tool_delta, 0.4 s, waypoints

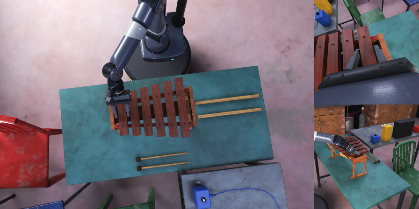R -164 1077 71, 9 65 -76, -99 0 -12, 47. Base. Camera 1306, 0 99 11, 100 0 0

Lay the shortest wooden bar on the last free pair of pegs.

R530500458500500500500
